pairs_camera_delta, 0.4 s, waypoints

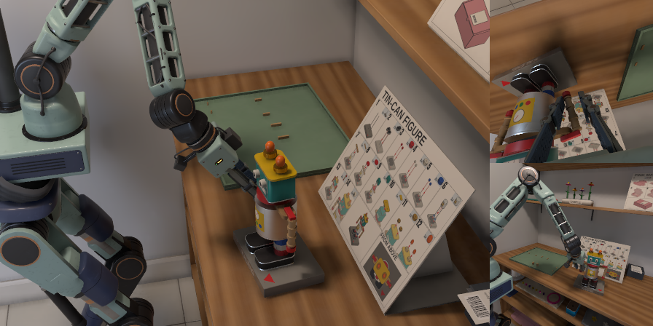R 35 63 1552, 62 59 51, -18 -53 83, 35. Base. Camera 1012, -4 -84 -54

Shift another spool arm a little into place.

grip=-35 | base forward=+0 left=+0 turn_left=+0.0
